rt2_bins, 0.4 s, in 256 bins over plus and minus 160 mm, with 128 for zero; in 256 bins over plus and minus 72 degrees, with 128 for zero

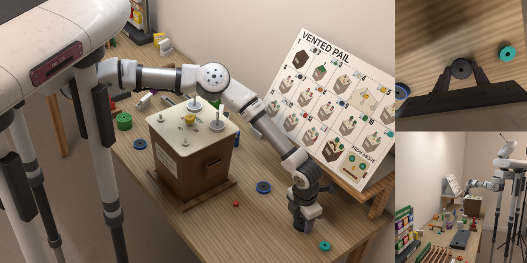R 403 -645 14, 9 -7 -99, -59 -81 1, 48. Base. Camera -512 -776 1117, 67 36 -65, 49 -87 1

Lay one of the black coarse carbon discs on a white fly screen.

0 128 128 172 128 128 128 149 128 128 128
